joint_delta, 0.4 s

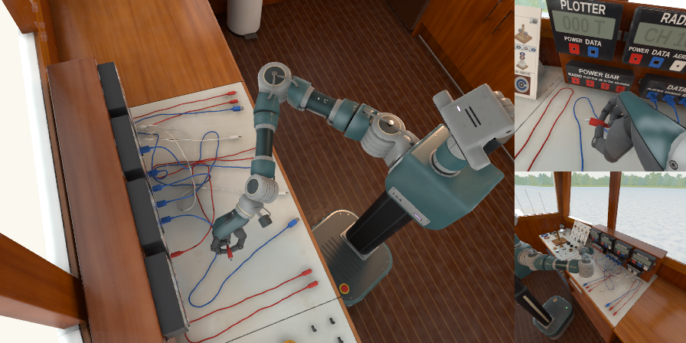R joints 89 73 -102 120 -140 47 -75, 556 -224 914, 26 43 -86, 89 -45 4, 2, tips 18 34 106, 18 57 108, 6 44 66, -10 40 59, -21 40 54. Torso joints 644. Base. Camera 745 -9 1985, -35 -30 -89, -76 64 8

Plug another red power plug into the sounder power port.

R537570556565500768650498t501510495i502490494m500501497r499502498l500501497 B500500500
